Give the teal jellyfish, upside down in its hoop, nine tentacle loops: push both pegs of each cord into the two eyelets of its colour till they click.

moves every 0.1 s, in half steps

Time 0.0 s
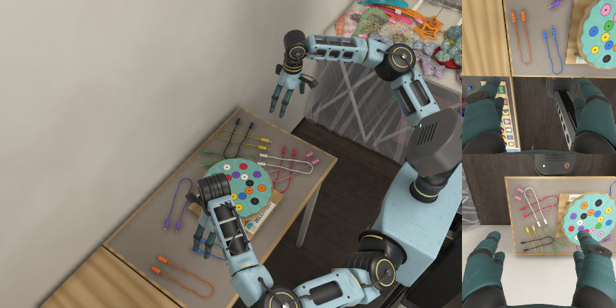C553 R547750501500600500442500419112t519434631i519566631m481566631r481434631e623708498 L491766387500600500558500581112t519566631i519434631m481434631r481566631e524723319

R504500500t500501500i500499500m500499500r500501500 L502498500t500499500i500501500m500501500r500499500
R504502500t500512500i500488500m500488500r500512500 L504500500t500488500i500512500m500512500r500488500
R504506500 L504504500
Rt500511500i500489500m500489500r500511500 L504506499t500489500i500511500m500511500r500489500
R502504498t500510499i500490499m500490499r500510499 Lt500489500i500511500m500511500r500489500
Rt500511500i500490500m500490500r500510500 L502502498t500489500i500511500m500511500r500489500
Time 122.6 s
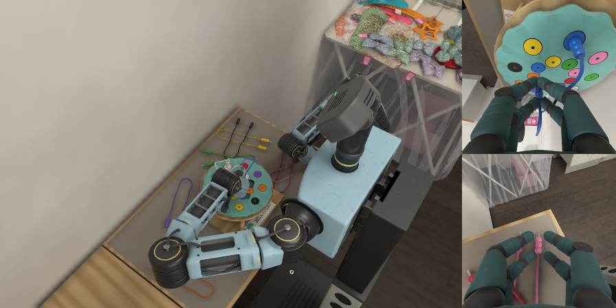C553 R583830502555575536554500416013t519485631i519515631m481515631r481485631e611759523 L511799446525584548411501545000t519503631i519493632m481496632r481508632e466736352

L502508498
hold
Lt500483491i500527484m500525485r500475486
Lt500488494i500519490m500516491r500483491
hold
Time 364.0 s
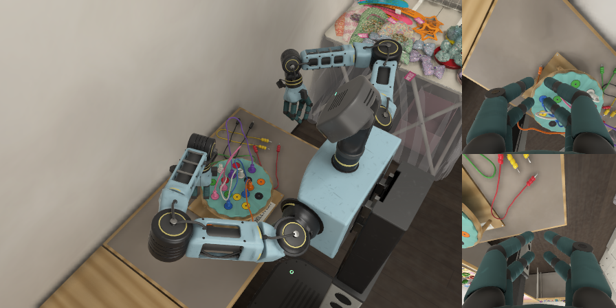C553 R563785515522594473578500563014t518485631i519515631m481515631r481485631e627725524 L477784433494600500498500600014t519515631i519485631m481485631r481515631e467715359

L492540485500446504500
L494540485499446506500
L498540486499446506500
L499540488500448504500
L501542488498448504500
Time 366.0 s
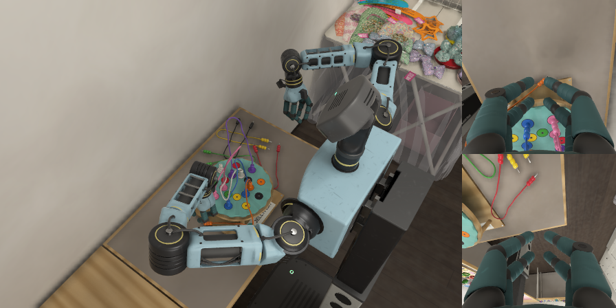C553 R563785515522594473578500563014t518485631i519515631m481515631r481485631e627725524 L477806424493600502434494575014t519515631i519485631m481485631r481515631e466723354

L514570484533514494500
L516574498533512494500
L517576508535512494500e506536467
Re496500501 L518576514535512494500e505542476
L518574516533510494500e507550477
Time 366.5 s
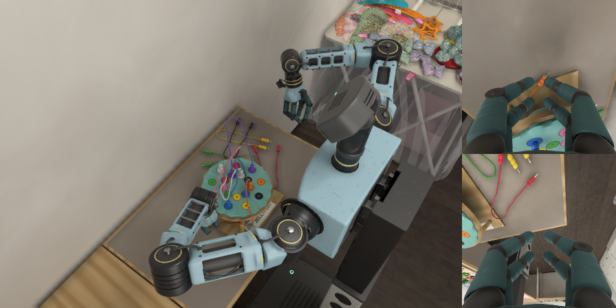C553 R563785515522594473578500563014t518485631i519515631m481515631r481485631e627725524 L480820425499597524440480577014t519515631i519485631m481485631r481515631e468731345

L516570516527508495500e505554489
L514560514519506496500
L511542511
hold
hold
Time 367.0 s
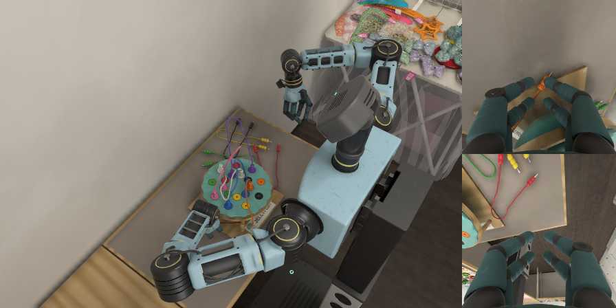C553 R562786515522594473578500563014t518485631i519515631m481515631r481485631e627725524 L482830428502594534442474577014t519515631i519485631m481485631r481515631e468739345

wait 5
L502498500
hold
hold
L503516506
L505530511500500502500
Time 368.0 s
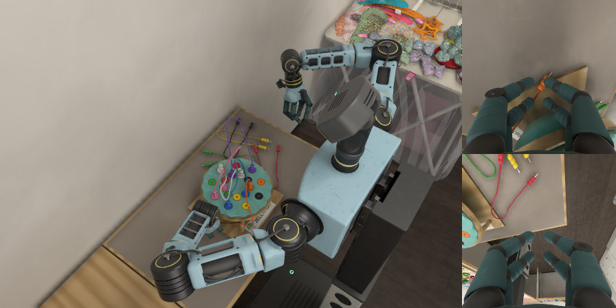C553 R562785515522594473578500563014t518485631i519515631m481515631r481485631e627725524 L482831429502594534442473577014t519515631i519485631m481485631r481515631e468739345

L507538511
L507534509r500501500
L505524507
L504516502
hold
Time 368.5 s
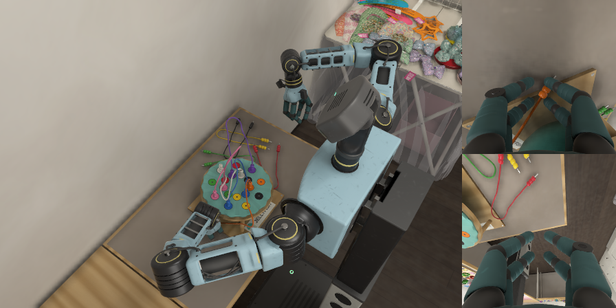C553 R562785515522594473578500563014t518485631i519515631m481515631r481485631e627725524 L483836430501594534442473577014t519515631i519485631m481485631r481516631e467742349

L502504500
hold
Lt500495500i500505500m500503501r500495500
hold
Lm500503501r500495500
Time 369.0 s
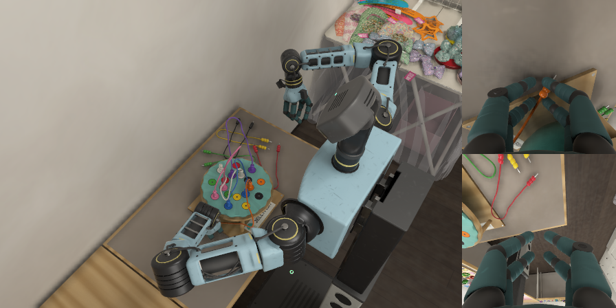C553 R563785515522594473578500563014t518485631i519515631m481515631r481485631e627725524 L483836430502594534442473577008t519512631i519488631m481488631r481513631e467742349

Lt500495500i500505500m500504501r500495500
Lt500495500i500505500m500504500r500494500
Lt500495500i500505500m500504500r500494500
Lt500495500i500505500m500505500r500493499
Lt500495500i500505500r500492499
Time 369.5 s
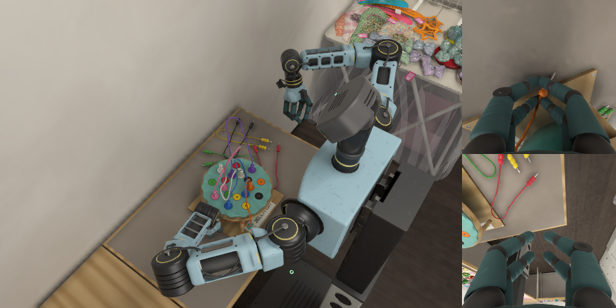C553 R563785515522594473578500563014t518485631i519515631m481515631r481485631e627725524 L483836430501594534442473577000t519506632i519493632m481491631r481510633e467742349

Lt500494500i500506500m500506500r500492499
Lt500497499i500504498m500503499r500494498
L500500500t500491496i500514494m500512495r500485493
L497482494500498500500t500483491i500525486m500523488r500474486
L494458487500494498500t500477486i500534478m500533480r500465477
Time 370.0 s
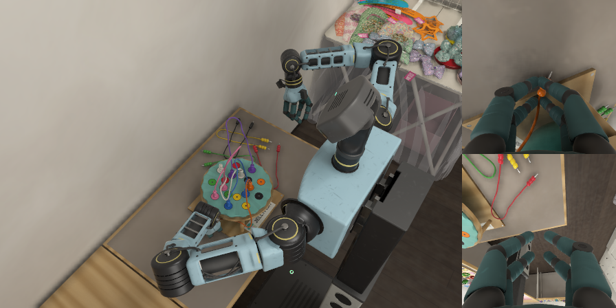C553 R562786515522594473578500563014t518485631i519515631m481515631r481485631e626725524 L482836430501594534442473577000t519504632i519493633m481492632r481508633e467742349

L487422476501488494500t500477485i500535476m500533478r500464476e510460451
L482394468501482492500e518452432
L479374461503476488500t500478486e529448415
L479370459504474486500
L484402470503478488500
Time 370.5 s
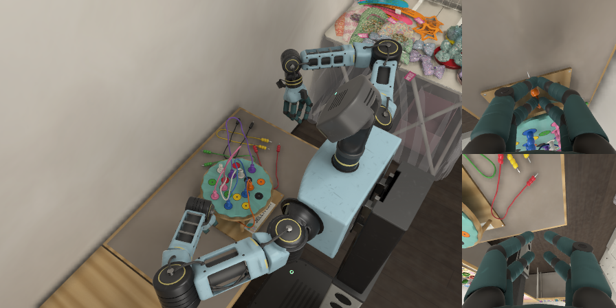C553 R563785515522594473578500563014t518485631i519515631m481515631r481485631e627725524 L478815424502593536430476568000t519503631i519493633m481493631r481507632e471734335

L492440483m500532479
hold
hold
hold
hold
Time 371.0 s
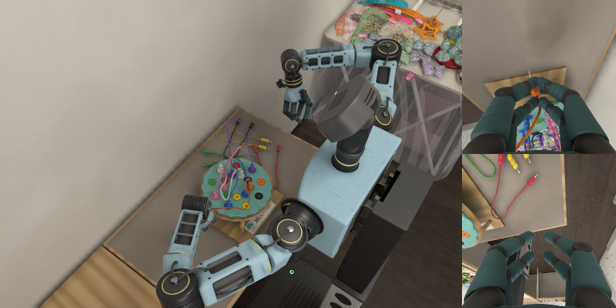C553 R562786515522594473578500563014t518485631i519515631m481515631r481485631e626725524 L477809423503593536427477565000t519503631i519493633m481493631r481507632e474732331

hold
hold
L500500496
hold
hold
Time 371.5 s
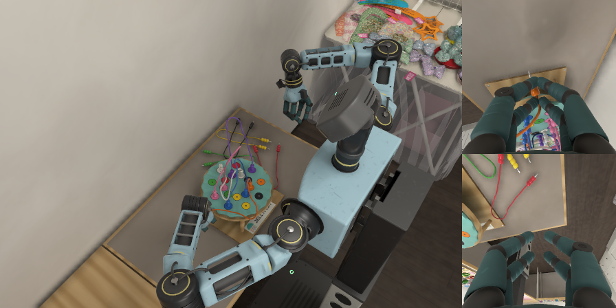C553 R563785515522594473578500563014t518485631i519515631m481515631r481485631e627725524 L477810423503593536427477565000t519503631i519493633m481493631r481507632e474732330

hold
hold
hold
hold
hold
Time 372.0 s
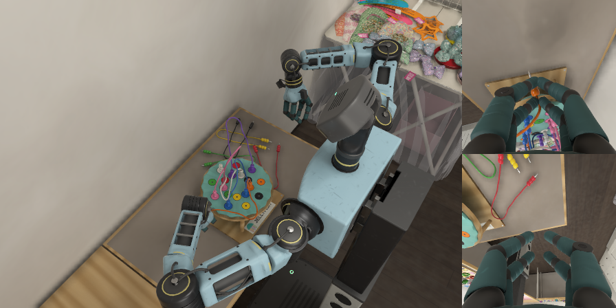C553 R563785515522594473578500563014t518485631i519515631m481515631r481485631e627725524 L477810422503593536427477565000t519503631i519493633m481493631r481507632e474732330

hold
hold
hold
hold
hold
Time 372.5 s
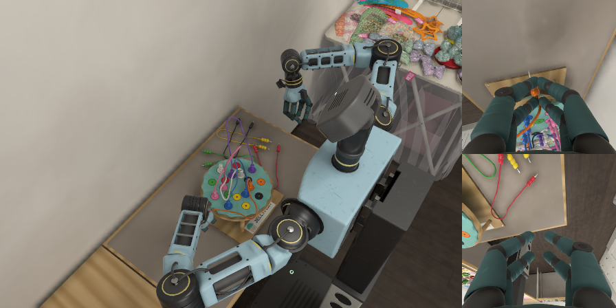C553 R563785515522594473578500563014t518485631i519515631m481515631r481485631e627725524 L477810422503593536427477565000t519503631i519493633m481493631r481507632e474732330

hold
hold
hold
hold
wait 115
L497476492500498498500
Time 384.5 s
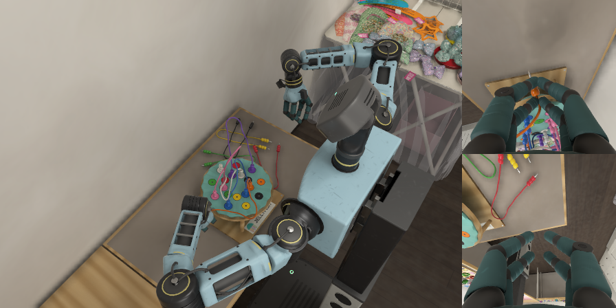C553 R563785515522594473578500563014t518485631i519515631m481515631r481485631e627725524 L477810422503593536427477565000t519503631i519493633m481493631r481507632e474732330

L494450487502496498500
L487414478504490497500
L483386474507484495500
L485366478507478493500
L489358491509474491500
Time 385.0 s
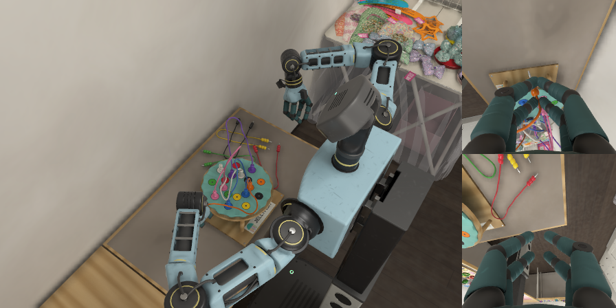C553 R563785515522594473578500563014t518485631i519515631m481515631r481485631e627725524 L475794419502592539422477559000t519503631i519493633m481493631r481507632e480731322

L497364526509472491500
L509378562511472491500
L522406597511472491500e452446577
L533432623511472491500
L540454636513472494500
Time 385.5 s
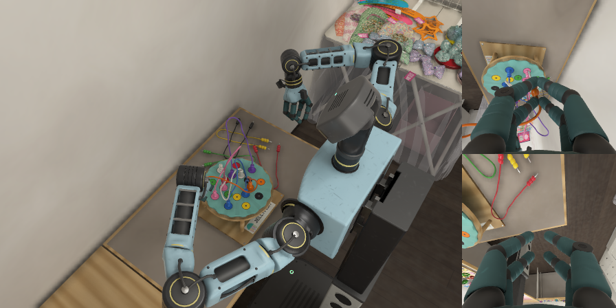C553 R562786515522594473578500563014t518485631i519515631m481515631r481485631e626725524 L476772431500589545411479541000t519503631i519493633m481493631r481507632e475724329

L547464641513472494500
L558470638515472494500
L573470630515472494500
L595468612515472496500
L614466587515474496500e503448621
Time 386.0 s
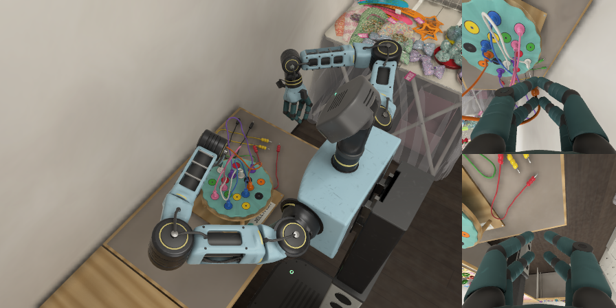C553 R562786515522594473578500563014t518485631i519515631m481515631r481485631e627725524 L487766457494586551405480522000t519503631i519493633m481493631r481507632e468714355

L635466553516474498500
L645470520516474498500
L648490496516474498500
L641518481515474496500
L619562480515474496500e531484609
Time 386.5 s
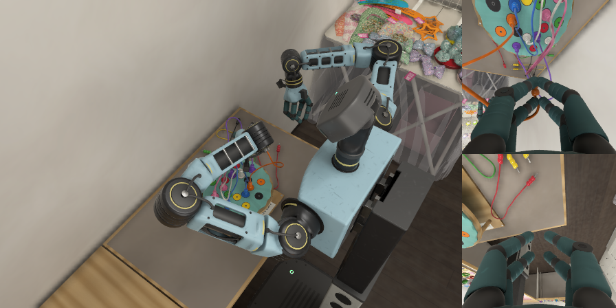C553 R563786515522594473578500563014t518485631i519515631m481515631r481485631e627725524 L511762463486581556402479505000t519503631i519493633m481493631r481507632e472704375

L589600483514474498500e522528618
L558628489514474498500e496616610
L533640492512476497500e485698587
Re500500500 L519636494510480497500e483710552
L509626493508486499500e495678524
